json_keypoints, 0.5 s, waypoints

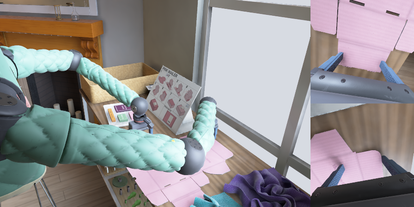R 946 17 17, 3 -1 -100, 100 -1 3, 110. L 646 187 15, 0 0 -100, -100 1 0, 109. Base. Camera 157 -824 796, 44 78 -45, 87 -50 0
{"right": {"points": [942.6, 18.1, 137.0, 881.5, 17.8, 15.1, 1011.4, 16.2, 19.2]}, "left": {"points": [645.6, 187.1, 134.6, 580.8, 187.9, 14.6, 710.2, 186.3, 14.6]}, "base": [0.0, 0.0, 0.000]}

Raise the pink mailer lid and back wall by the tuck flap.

{"right": {"points": [956.3, 20.8, 131.7, 886.9, 19.9, 14.2, 1016.8, 19.0, 9.3]}, "left": {"points": [645.9, 188.8, 120.2, 580.6, 188.9, 0.4, 710.6, 188.2, 0.0]}, "base": [-0.1, 0.0, 0.000]}
